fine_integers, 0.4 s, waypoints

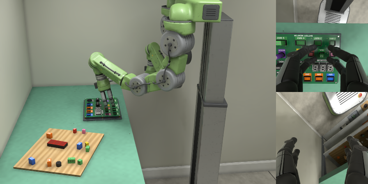R 190 -439 43, 0 0 -100, 50 87 0, 126, tips 18 -74 147, 18 74 147, -18 74 147, -18 -74 147. L 418 -91 72, -24 -5 -97, -17 98 0, 28, tips 18 22 146, 18 -22 147, -18 -22 146, -18 21 147. Base. Camera 182 1585 805, 4 -93 -37, -100 -5 2
18968,-43912,4327,8090,30345,59,12610,1844,-7384,14667,1842,7366,14673,-1842,7366,14673,-1842,-7366,14673,41819,-9089,7230,2507,-28803,371,2775,1841,2198,14641,1842,-2178,14690,-1842,-2150,14629,-1842,2130,14655,0,0,0

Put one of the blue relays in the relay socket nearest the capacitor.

18911,-43857,4368,8088,30338,50,12610,1844,-7381,14669,1842,7362,14675,-1842,7362,14675,-1842,-7362,14675,44068,4403,9040,4,-30207,65,3011,1841,2350,14640,1842,-2302,14687,-1842,-2280,14646,-1842,2282,14672,2,-6,-1
